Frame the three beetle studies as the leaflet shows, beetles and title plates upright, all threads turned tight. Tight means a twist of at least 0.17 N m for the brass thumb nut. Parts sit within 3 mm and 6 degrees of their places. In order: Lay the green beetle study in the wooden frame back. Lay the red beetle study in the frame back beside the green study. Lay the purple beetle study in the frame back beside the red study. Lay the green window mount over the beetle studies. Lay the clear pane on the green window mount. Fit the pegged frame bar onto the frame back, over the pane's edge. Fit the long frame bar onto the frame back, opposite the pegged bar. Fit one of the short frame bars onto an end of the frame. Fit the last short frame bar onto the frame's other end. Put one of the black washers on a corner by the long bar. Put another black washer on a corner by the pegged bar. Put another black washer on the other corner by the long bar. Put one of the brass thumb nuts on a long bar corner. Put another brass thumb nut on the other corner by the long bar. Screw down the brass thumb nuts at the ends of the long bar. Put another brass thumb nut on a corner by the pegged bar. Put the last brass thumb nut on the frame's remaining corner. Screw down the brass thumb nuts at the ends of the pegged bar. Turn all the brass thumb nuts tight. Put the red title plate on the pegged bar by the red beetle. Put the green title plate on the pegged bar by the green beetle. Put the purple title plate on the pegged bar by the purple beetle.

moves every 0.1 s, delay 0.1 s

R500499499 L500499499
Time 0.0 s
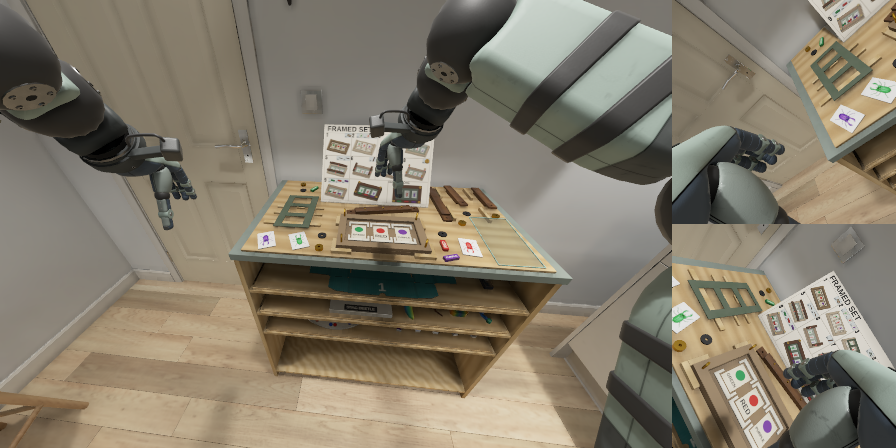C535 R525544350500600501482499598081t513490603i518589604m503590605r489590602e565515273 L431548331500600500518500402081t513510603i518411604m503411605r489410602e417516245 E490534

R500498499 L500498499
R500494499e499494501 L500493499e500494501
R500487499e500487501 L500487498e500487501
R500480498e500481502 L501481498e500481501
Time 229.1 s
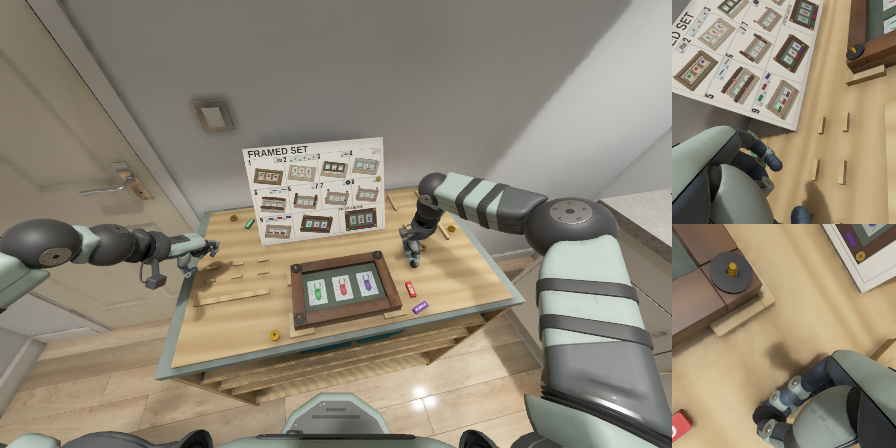C548 R557641341517579441478561576003t512528604i518542606m505545605r492536547e580558298 L418618324500600500449500414024t514486591i514436591m505463562r491466555e374563244 E500547

R499499505t500497500i501511500r500500505
R499499505t500501501i501505500r500499505
R499497504i501500500
R499492503t500503500m500501500r500499503
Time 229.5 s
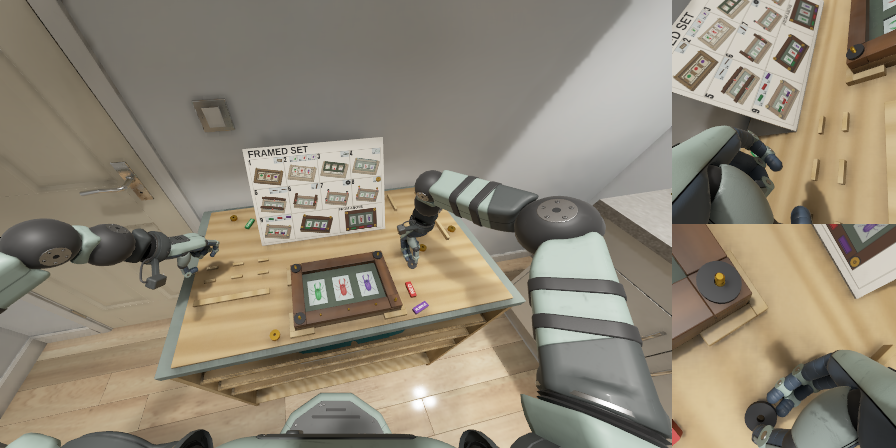C548 R556641343517579441478561576019t513522604i519554606m505552605r492535551e577558299 L418618324500600500449500414024t514486591i514436591m505463562r491466555e374563244 E500547

R500487501501499501500
R502488497506496505500t500502500
R504492493513492510500i500499500
R506497488520487514500
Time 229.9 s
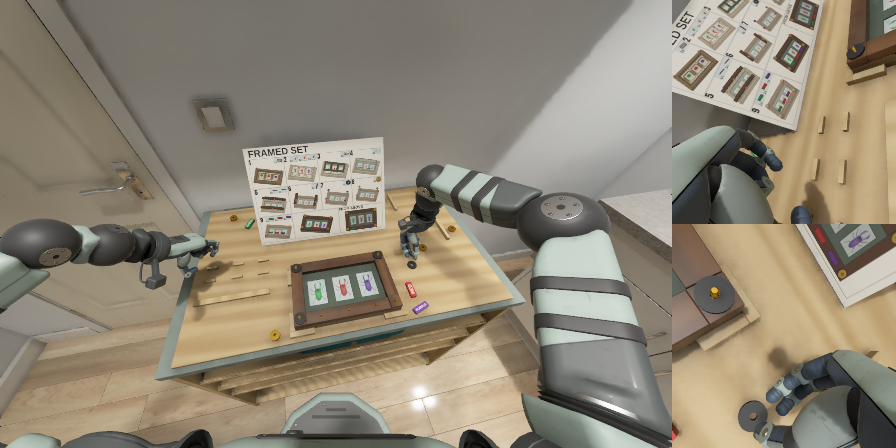C548 R556637345517581444475558577016t513525604i520554606m505553605r492534555e580556297 L418618324500600500449500414024t514486591i514436591m505463562r491466555e374563244 E500547

R506500485525483516500
R504501485527481515500
R503501486526482512500
R502502489521486509500
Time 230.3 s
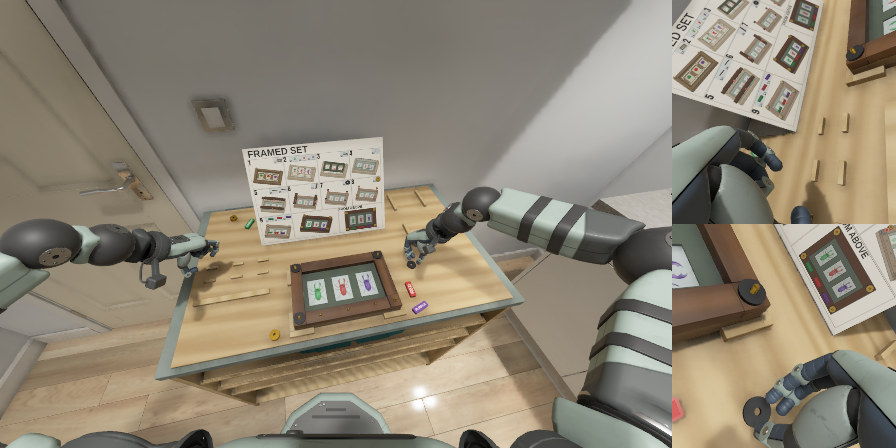C548 R557637342509596472451529582015t513525605i520553606m505553605r492534555e605558281 L418618324500600500449500414024t514486591i514436591m505463562r491466555e374563244 E500547

R502502492514491506500
R501501496507495503500
hold
hold
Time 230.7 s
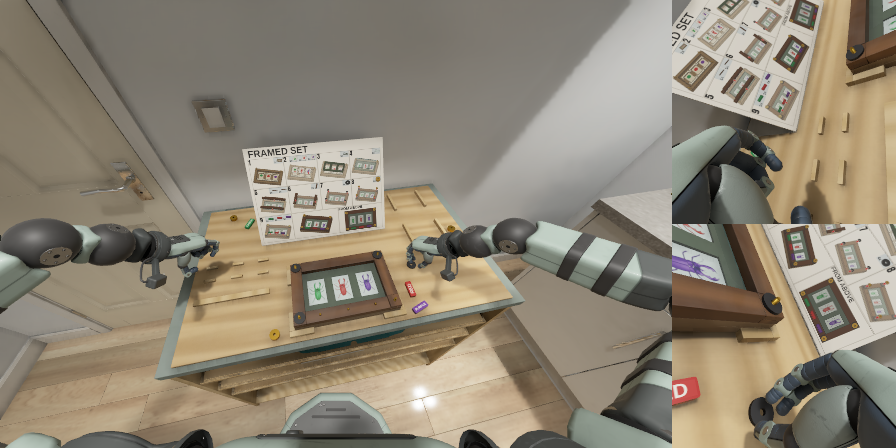C548 R558638339500600500435500576015t513526605i520553606m505553605r492534555e615564270 L418618324500600500449500414024t514486591i514436591m505463562r491466555e374563244 E500547

hold
hold
Rt500499500i500502500
Rt499492502i499511502m500495497
R500499499t500479502i497524502m499485480
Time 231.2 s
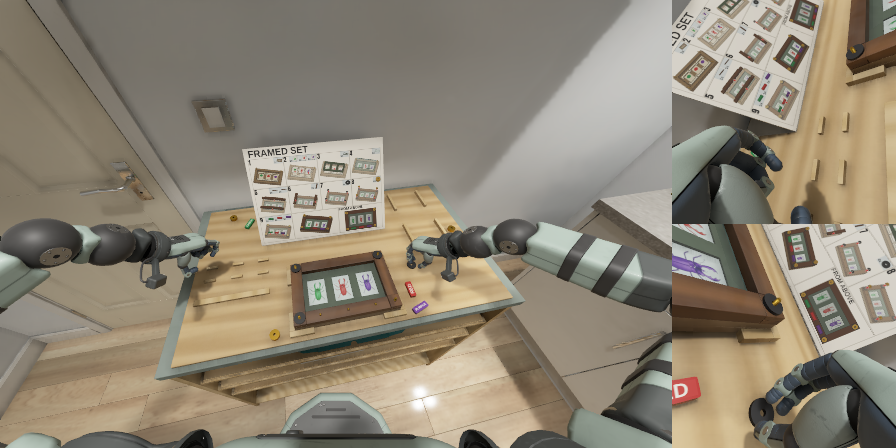C548 R558638339500600500434500576016t513525605i520554606m505553605r492534555e615564270 L418618324500600500449500414024t514486591i514436591m505463562r491466555e374563244 E500547

Rt500469500i494531499m500485468
Rt501471497i495526496m500491465
Ri495515496
Rm501500489
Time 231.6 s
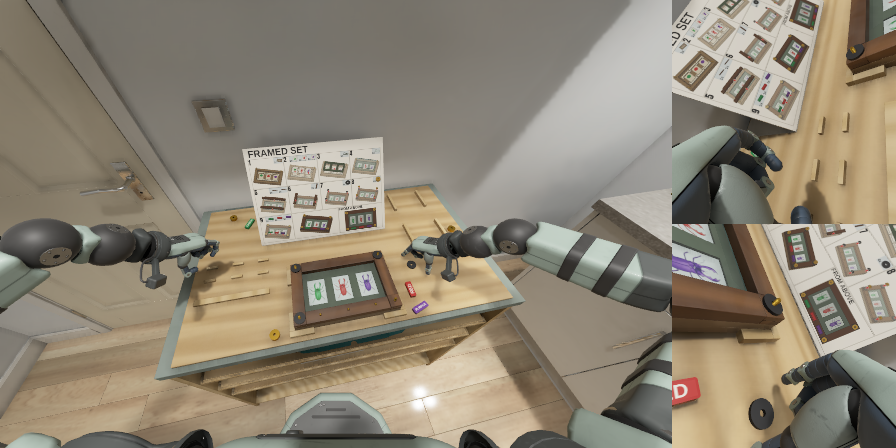C548 R558638339500600500434500576054t513495605i515585605m505537571r492534555e615563270 L418618324500600500449500414024t514486591i514436591m505463562r491466555e374563244 E500547

Rm500499495
hold
R500500499t500503501i500496501m500499498
R500501500t500507501i500493501
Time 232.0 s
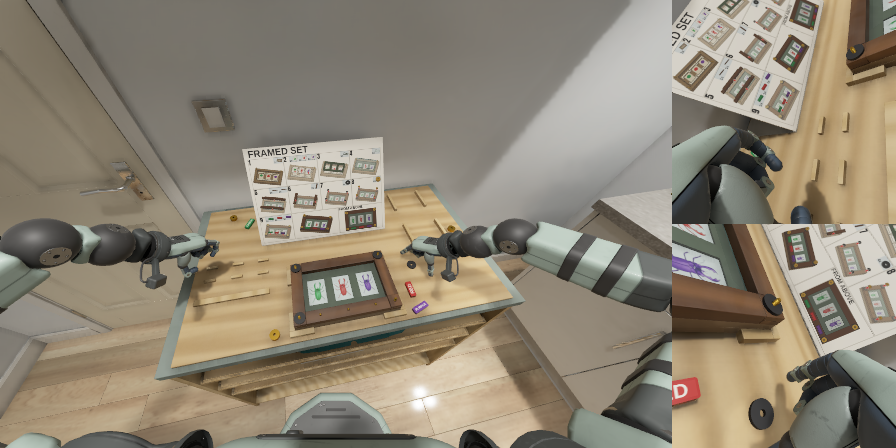C548 R558638339500600500434500576061t513490603i513589604m505537563r492534555e615563270 L418618324500600500449500414024t514486591i514436591m505463562r491466555e374563244 E500547

R500502500t500509499i500490498
R500502500t500511493i500490493
R500502501t500511489i500490489e499506503
R499502501t500511488i500490489e499506503
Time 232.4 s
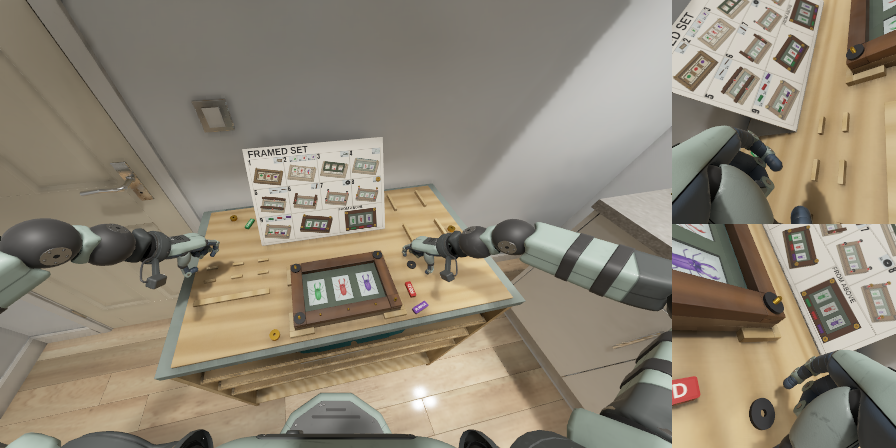C548 R558639339500600500434500576045t513499603i513578603m505536563r492534555e614564270 L418618324500600500449500414024t514486591i514436591m505463562r491466555e374563244 E500547

R500502500t500510491i500490492e499502502
R500501500501500500500t499502499i500499500
R499501501t499504499i500498500m500500498r500500499
R499502500t500500499i501498499m500501500r500500501
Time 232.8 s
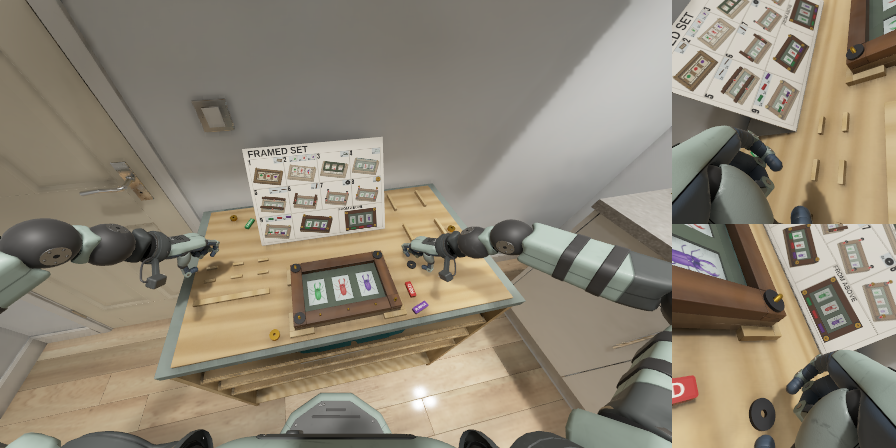C548 R557639340500600500434500575028t513511592i513567592m505536563r492534555e614565271 L418618324500600500449500414024t514486591i514436591m505463562r491466555e374563244 E500547

R500502500t500502498i500498498m500500501
R500501501t501501499i500499499m500500501
R499501501t500502499i500498499
R499502501t501505499i501494499m500500498r500500498
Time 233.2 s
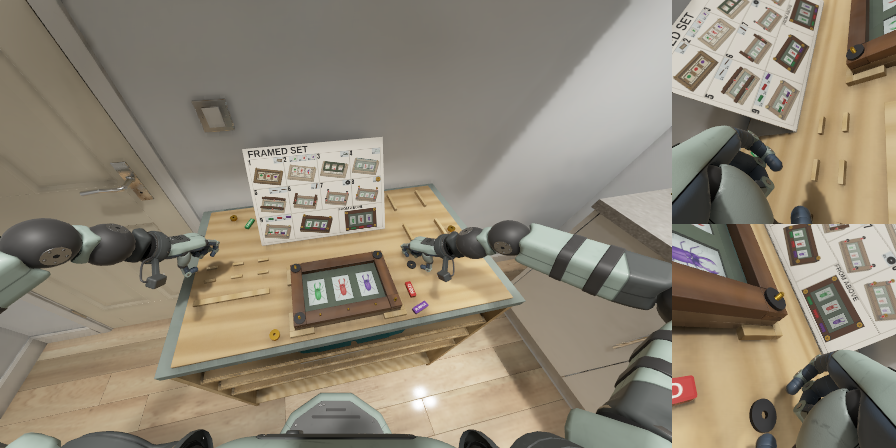C548 R557640341500600501434500575026t513512591i513566592m505537563r492534556e614565272 L418618324500600500449500414024t514486591i514436591m505463562r491466555e374563244 E500547

R500502500t500501500i500499500m500500499r500499500
R500502500m500500501
R500503500m500500501r500500501
R500506500
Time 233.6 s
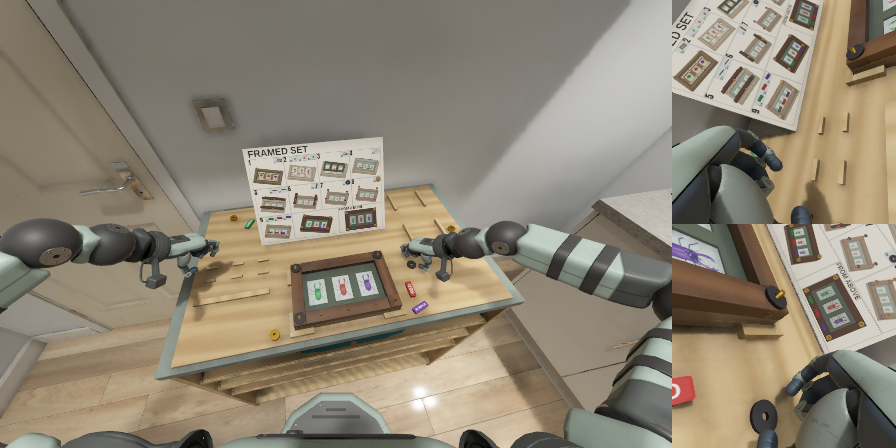C548 R557641341500600501434500575023t513514591i513564591m505537562r492533556e614566272 L418618324500600500449500414024t514486591i514436591m505463562r491466555e374563244 E500547

R500509500
R500512499
R500510499
R500505499
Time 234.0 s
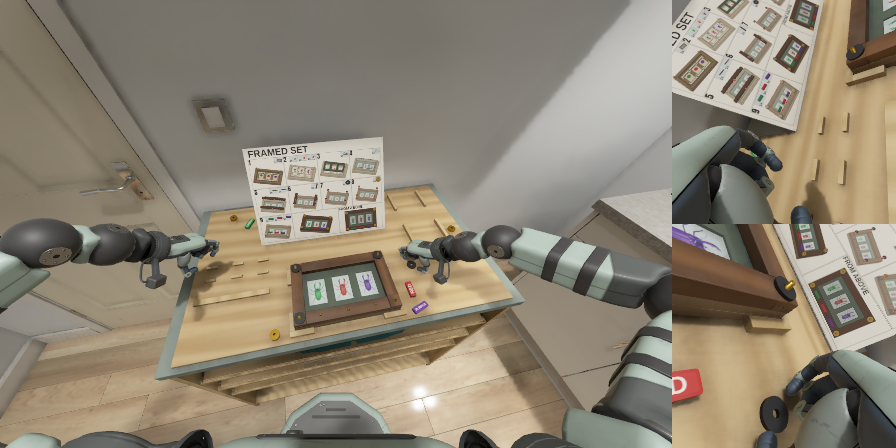C548 R557646341500600500434500575024t513514591i513564591m505537563r492534556e613567273 L418618324500600500449500414024t514486591i514436591m505463562r491466555e374563244 E500547

hold
R501501499
Ri500501501
Ri500502501 Lt500501501i500499502m500500501
Lt500504506i500494508m500499510
Lt501512512i502485513m499490528
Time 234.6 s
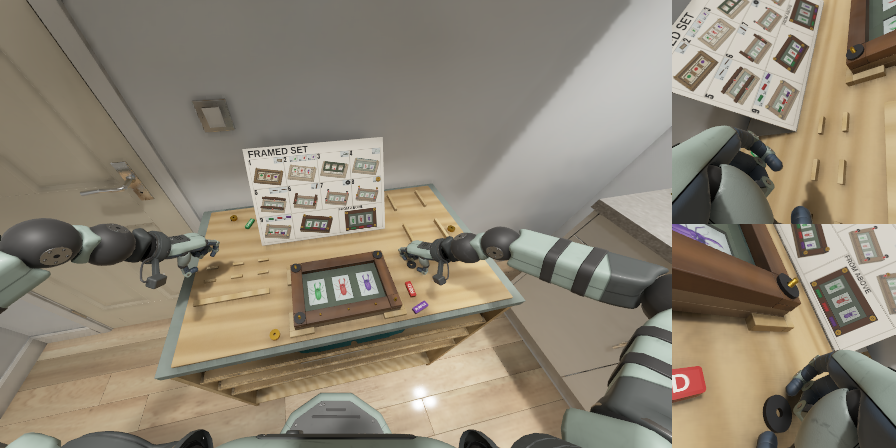C548 R557646342500600501434499575024t513514591i514564591m505537563r492534556e613568274 L418618324500600500449500414025t514486591i513435592m505464563r491466555e374563245 E500547

Lt501520512i503479511m499465540
Ri499502501 Lt499520507i505483505m500454533
Lt499513502i505491501m501456517
Rt500501500 Lt498506499i504497499m501474502
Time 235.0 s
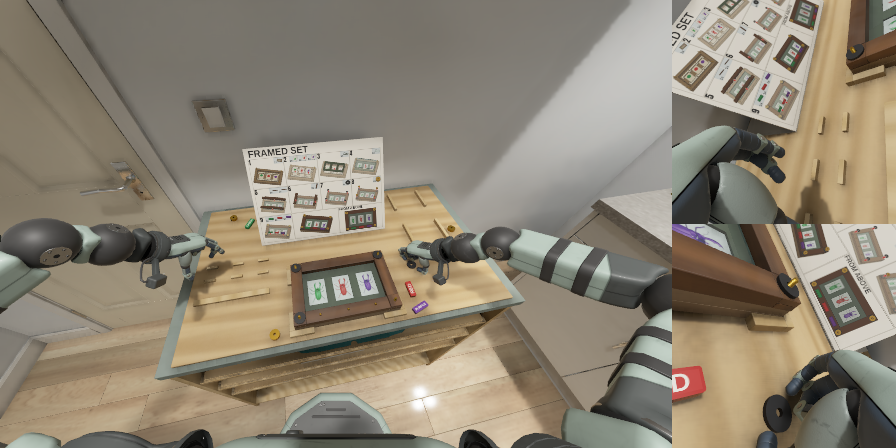C548 R557646342500600501434499575024t513514591i514564591m505537563r492534556e613568274 L418618324500600500449500414073t514506604i517413605m504429605r491466555e374563245 E500547

Ri499503501 Lt499503499m501488499
Li501499500
Lt500501500
hold
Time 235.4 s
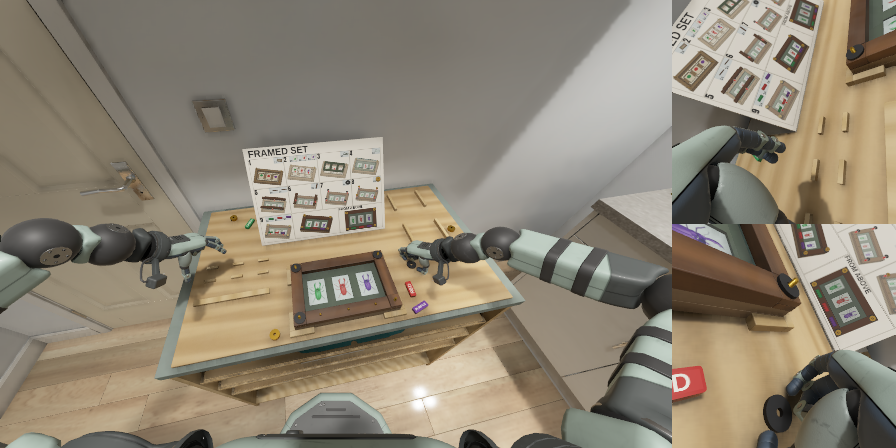C548 R557646342500600501434499575024t513514591i513564591m505537563r492534556e613568274 L418618324500600500449500414081t513510603i520411604m505411605r491466555e374563245 E500547

hold
Rt500501500i499500501 L498503513501496500500t500494501i500502500m500502500
Rt501505500i501496501 L496507528502491500500t500491501i500505501m500506500
L493511544503485501500t500488501i500508501m500509500
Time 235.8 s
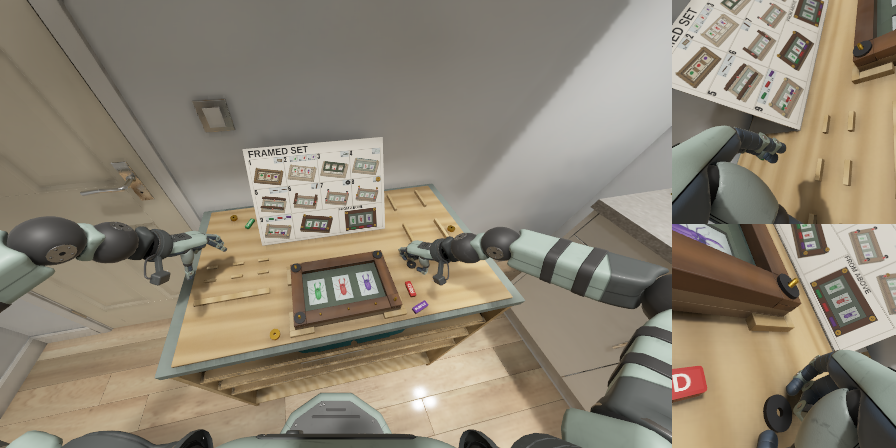C548 R557646342500600501434499575023t513515591i513564591m505537563r492534556e613568274 L418618326500600500451500413081t513510603i520411604m505411605r491466555e374561246 E500547

Ri501495500 L491513555504482500500t500490501i500509501m500511501
Ri500495500 L491514561504480500500i500510500m500511500
Rt500501500i500495500 L491515562505480500500i500511500m500511500
Rt500502500i500495500 L491515563506479500500t500497498i500511500m500511500
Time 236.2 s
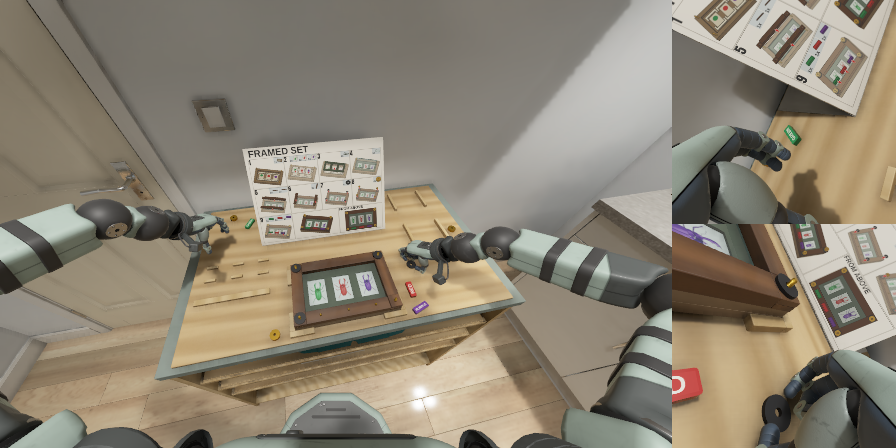C548 R556646342500600501434499575016t514519591i514560591m505537563r492534556e613568274 L413625351499600504477504403061t513497606i520423605m505424605r491466555e382552262 E500547

Rt500502500i501495500 L490515563506479499500t500494499i500511500m500511500e534511551
Rt500503500 L491514561505480499500t500491499i500507500m500505500e536519548
Rt500501500 L491513557505481499500t500489500i500505500m500505500
Rt500500499i500498499m500500499r500500499 L493510545504485499500t500499500i500501500m500502500
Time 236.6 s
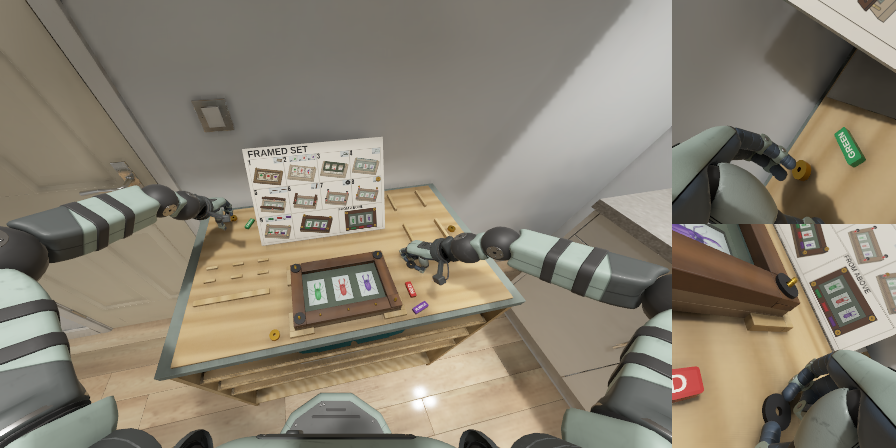C548 R556646342500600501434499575013t514521591i515557591m505537563r492534556e613568273 L409631377498599510506510401043t513490604i520435605m505435605r491466555e396555282 E500547

Rt500502499i500497499m500500497r500500497 L495506530503489499500t500496500i500504500m500505499r500500499
R501501497 L496502514t500499500i500502500m500502500r501500500
R501500497t500504499i500496499m500500497 L498500504t500499500i500501500m500501500
R501495497m500500497r500500498 Lt500495500i500502500m500502500
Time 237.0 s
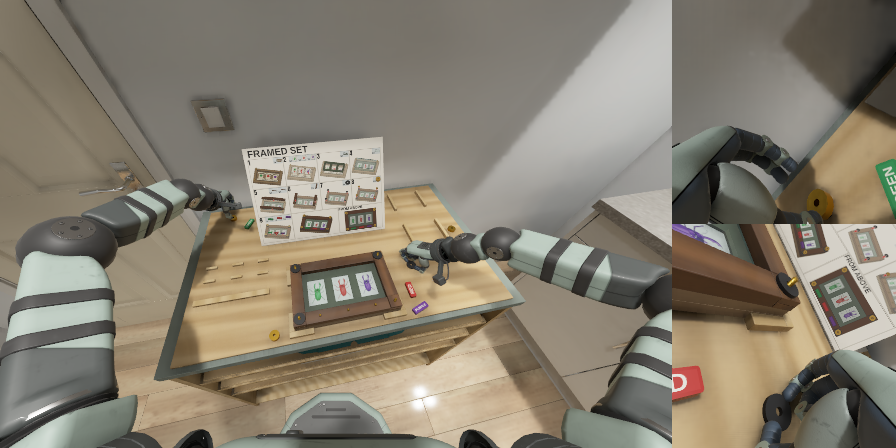C548 R556646341500600501434499575013t514521590i514557591m505537560r492534553e613567273 L406634389497599513519513403036t513486605i520438605m505438605r492466555e407562293 E500547

R499489497i501495499r500500498 L500499498501500500500t500499500i500500499m500499500r500500501
R494483492500496500500m500500497r500500498 Lt500498500i500501500m500501500
R489480483500492500500r500500498 Li500499500m500499500
R481478470500486500500
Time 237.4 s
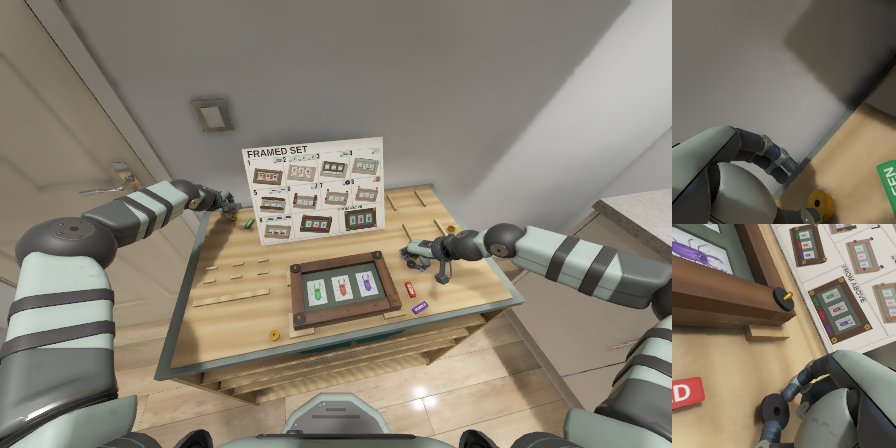C548 R555643340500600500433500574012t514522590i515556591m505537557r492534551e613566272 L406634389497599514519514403034t513484605i520439605m505438605r492466556e407562293 E500547

R475477460500482500500t500504499m500501498r500501498
R471477454500479500500
R471478454500479500500 L500499499
R473480457499480500500e500495498
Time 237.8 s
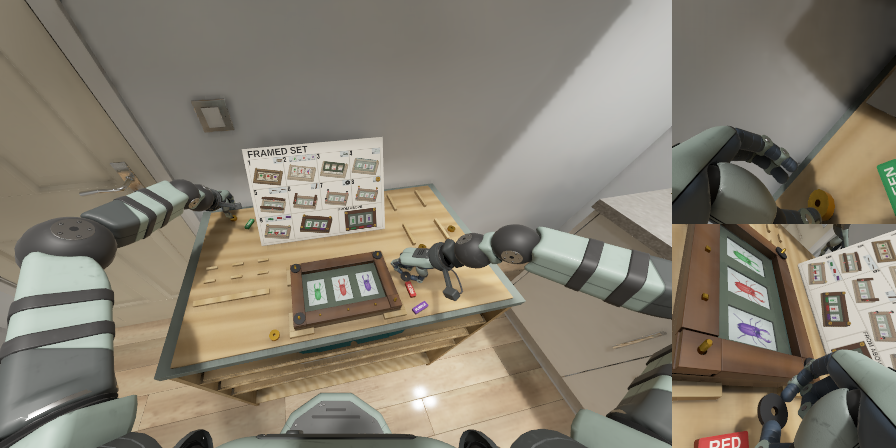C548 R545632322500600501415500553012t514522591i515555592m505538555r492535549e616562268 L406634389497599514519514403034t513484605i520438605m505438605r492466556e407562293 E500547

R476483463499482501500
R484495475500488501500
R492505487500494500500
R498507495
